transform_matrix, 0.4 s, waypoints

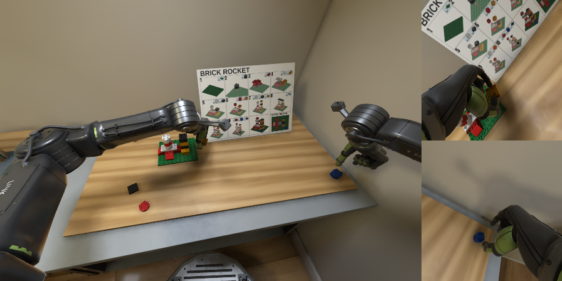R 399 -478 93, 1 1 -100, 3 -100 -1, 28, tips 15 17 124, 15 77 125, 6 43 74, -10 40 66, -21 39 60. L 514 11 93, 0 0 -100, -97 24 0, 16, tips 18 -24 108, 18 -65 109, 6 -44 64, -10 -41 57, -22 -41 52. Base. Head -2 46. Camera 102 -5 524, 69 -2 -72, -3 -100 0
right matrix: 0.999 0.034 0.008 0.399 0.034 -0.999 0.009 -0.478 0.008 -0.008 -1.000 0.093; gripper: 0.028; thumb: 0.015 0.017 0.124; index: 0.015 0.077 0.125; middle: 0.006 0.043 0.074; ring: -0.010 0.040 0.066; little: -0.021 0.039 0.060
left matrix: -0.242 -0.970 0.002 0.514 -0.970 0.242 0.001 0.011 -0.001 -0.002 -1.000 0.093; gripper: 0.016; thumb: 0.018 -0.024 0.108; index: 0.018 -0.065 0.109; middle: 0.006 -0.044 0.064; ring: -0.010 -0.041 0.057; little: -0.022 -0.041 0.052
base: 0.000 0.000 0.000
head: -0.034 0.801

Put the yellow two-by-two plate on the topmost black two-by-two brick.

right matrix: 0.999 0.034 0.008 0.400 0.034 -0.999 0.009 -0.479 0.008 -0.008 -1.000 0.093; thumb: 0.015 0.017 0.125; index: 0.014 0.076 0.125; middle: 0.006 0.044 0.073
left matrix: 0.050 -0.999 -0.001 0.533 -0.999 -0.050 0.007 0.074 -0.007 0.001 -1.000 0.113; gripper: 0.001; thumb: 0.016 -0.029 0.105; index: 0.020 -0.054 0.104; middle: 0.006 -0.045 0.063; little: -0.021 -0.042 0.051
